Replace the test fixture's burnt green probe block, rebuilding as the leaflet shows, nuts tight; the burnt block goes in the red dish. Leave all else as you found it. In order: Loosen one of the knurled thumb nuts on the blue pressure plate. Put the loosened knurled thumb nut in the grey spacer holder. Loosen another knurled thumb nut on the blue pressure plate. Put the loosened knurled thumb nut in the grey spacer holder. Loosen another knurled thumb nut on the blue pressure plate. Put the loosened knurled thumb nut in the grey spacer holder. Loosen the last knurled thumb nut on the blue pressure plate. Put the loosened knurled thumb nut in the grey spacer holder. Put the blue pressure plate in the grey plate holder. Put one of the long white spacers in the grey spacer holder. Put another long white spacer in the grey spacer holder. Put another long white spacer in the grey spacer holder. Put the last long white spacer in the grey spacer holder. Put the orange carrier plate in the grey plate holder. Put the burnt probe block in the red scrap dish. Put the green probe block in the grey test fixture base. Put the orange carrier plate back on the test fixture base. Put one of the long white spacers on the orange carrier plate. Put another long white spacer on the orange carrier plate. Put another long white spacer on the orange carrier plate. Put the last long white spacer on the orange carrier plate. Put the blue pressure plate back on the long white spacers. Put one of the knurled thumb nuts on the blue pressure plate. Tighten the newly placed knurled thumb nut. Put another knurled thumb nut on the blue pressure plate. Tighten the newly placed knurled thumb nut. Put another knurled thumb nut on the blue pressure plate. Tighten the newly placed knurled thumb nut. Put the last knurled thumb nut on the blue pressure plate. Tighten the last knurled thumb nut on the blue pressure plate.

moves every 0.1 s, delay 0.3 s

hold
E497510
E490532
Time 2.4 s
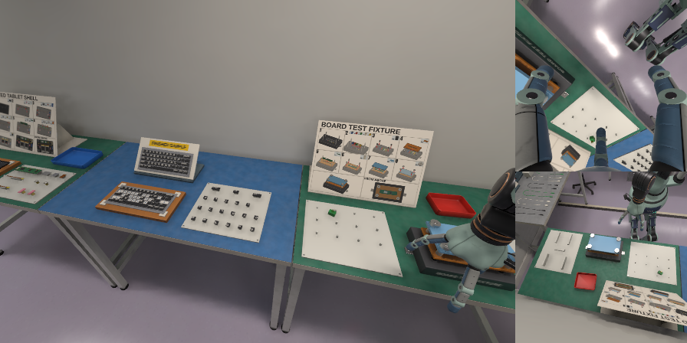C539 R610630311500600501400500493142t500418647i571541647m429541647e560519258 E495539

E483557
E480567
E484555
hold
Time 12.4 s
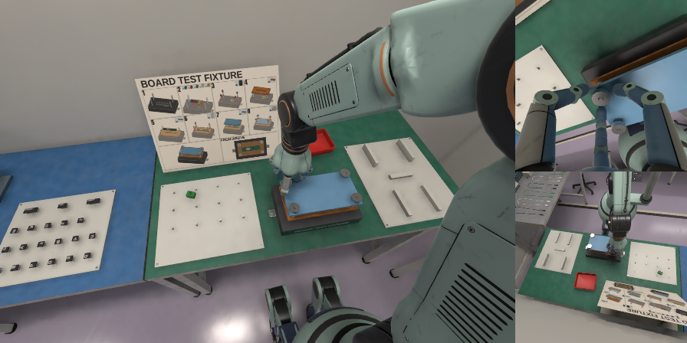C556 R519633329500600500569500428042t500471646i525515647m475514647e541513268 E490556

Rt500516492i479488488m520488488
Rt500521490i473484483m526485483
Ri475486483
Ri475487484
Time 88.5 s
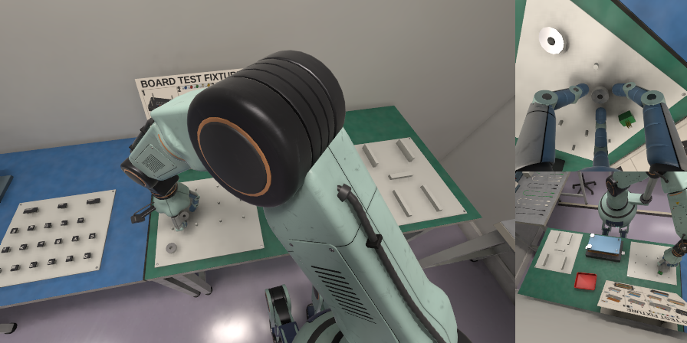C556 R443653314500600500480500598042t500471646i525514646m475514647e501535280 E490556

R530455501499536499500
R543461501499539500500
R553470501500540500500
R558481501500539499500
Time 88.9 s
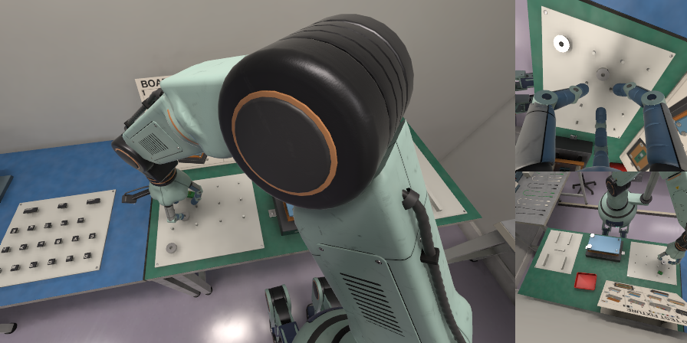C556 R448638314500600500514500599042t500471646i525514647m475514647e508528277 E490556

R560489502500540499500
R562495502500540499500
R563498502500540499500
R562500501499539498500
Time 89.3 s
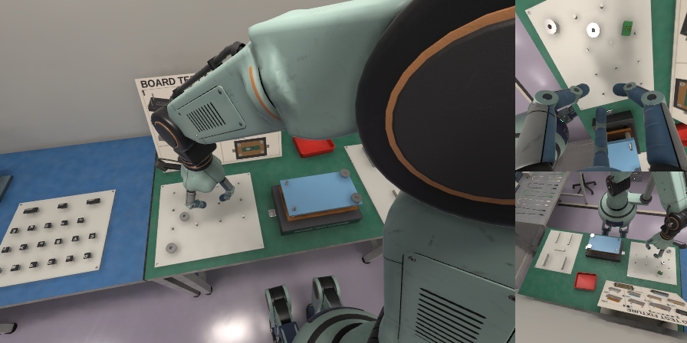C556 R471626314499600500567501574041t500471646i525514647m475514647e525516269 E490556

R562501501499539498500
R562501502500539499500
R563500502500540499500
R564500502500541498500
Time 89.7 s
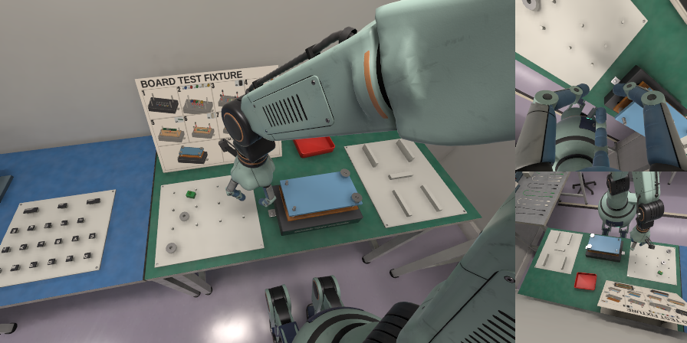C556 R502625315499600500599501515041t500471646i525514647m475514647e542509259 E490556

R562501502500540498500
R562501502500539498500
R562500502500539498500
R562501502500539499500
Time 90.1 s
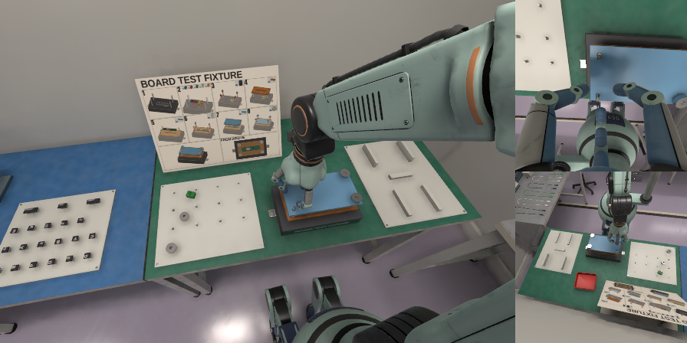C556 R526625315499600500593501462041t500471646i525514647m475514647e546508252 E490556

R559502502500539499500
R547507501500533498500
R533512501500526498500
R517514501500514498500
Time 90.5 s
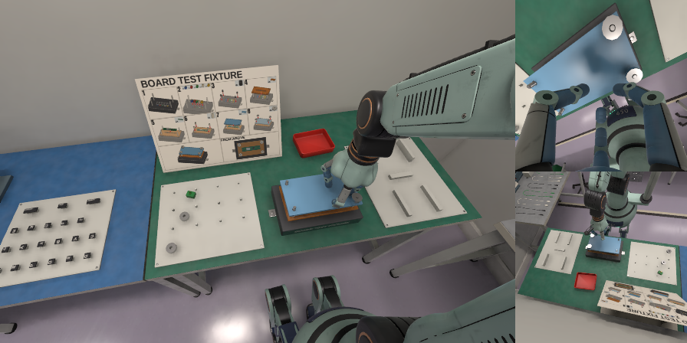C556 R552625316498600500556501417041t500471646i525514647m475514647e547507249 E490556

R506514501
R501511500
R500509500
hold
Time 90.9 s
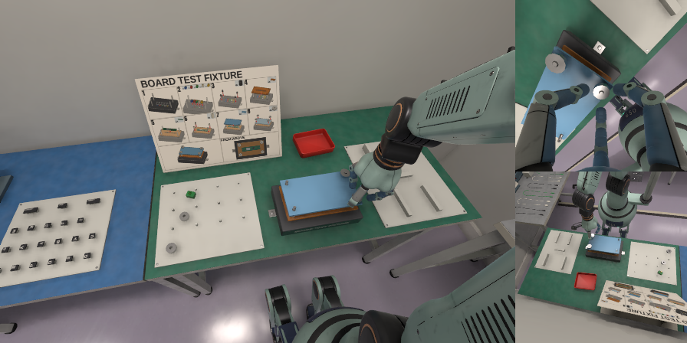C556 R564630316499600500527500404041t500471646i525514647m475514647e547508254 E490556

hold
R500500500500500500500
hold
Rt500505501i495497500m506497500
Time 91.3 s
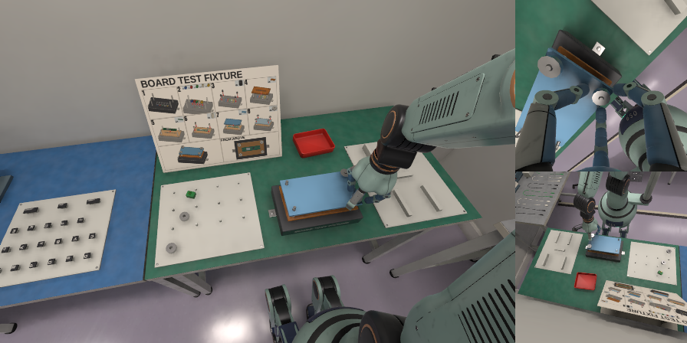C556 R564633316500600500527500404041t500471646i525514647m475514647e548509257 E490556

Rt500511501i490494500m510494500
Rt500504500i497498499m503499499
Rt500507497i490494496m510495496
Rt500514493i482490490m518489490
Rt500521489i474485484m526485484
R500500500500496500500t500518492i477487487m522488488
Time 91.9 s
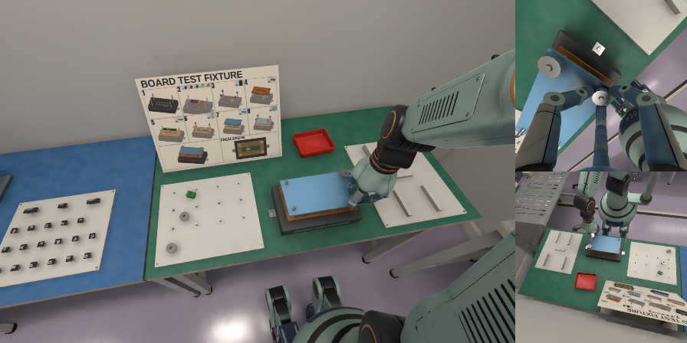C556 R564633316500600500527500404027t500478647i519511646m482511646e548509257 E490556

R500499500500475500500t500514494i482490490m517491491
R500499500500453500500t500513494
R500500500500443501500t500514493i481488489m519492489
R500500501500441501500t500516492i479486487m522490487
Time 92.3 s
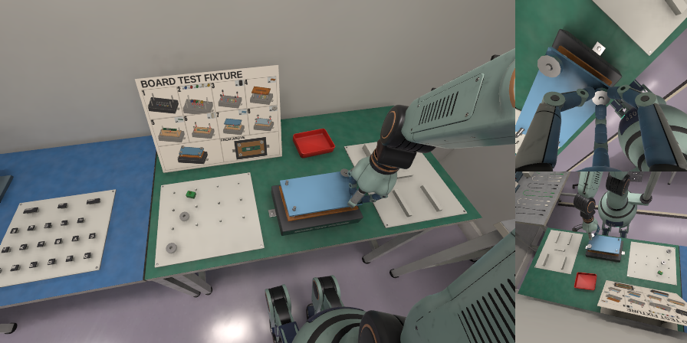C556 R564634316500600500529500404020t500481645i516509645m485508645e548509257 E490556

R500500501500440500500t500518491i477484485m524489485
R500499501500441500500t500519490i476484484m525488484
R500499501500440501500
R500500501500441501500i476483484m526489484
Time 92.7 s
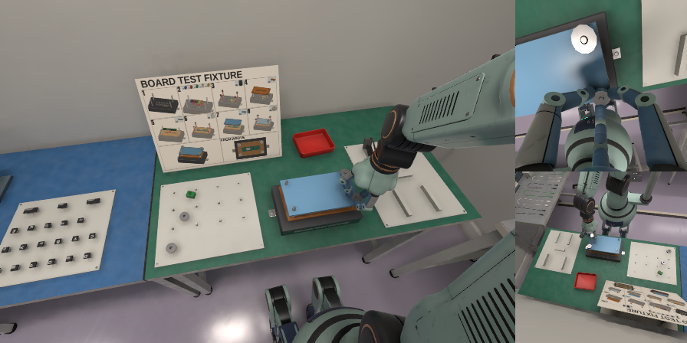C556 R564633316500600500593500463020t500482645i516510645m484508645e548509257 E490556

R499500501500441501500
R499499501500441500500
R499500500500441500500
R499500500500441501500
